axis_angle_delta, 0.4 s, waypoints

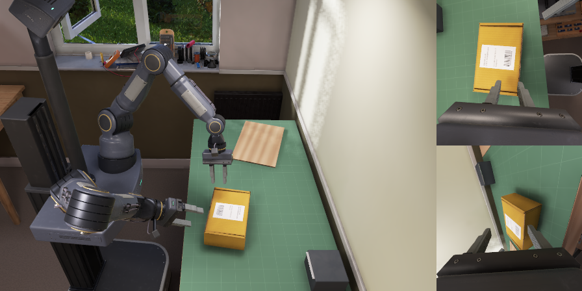R 429 -147 148, 84 27 -48, -50 3 -86, 80. L 502 42 153, 10 -35 -93, -99 7 -14, 35. Base. Camera 559 -904 1078, -5 78 -62, 100 8 2

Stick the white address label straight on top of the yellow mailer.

right position: 0.0 0.0 0.0; rotation: 0.32 -0.81 -0.49 0.2
left position: -0.4 5.1 1.7; rotation: -0.06 0.11 0.99 0.3; gripper: 8.0
base: 0.0 0.0 0.0
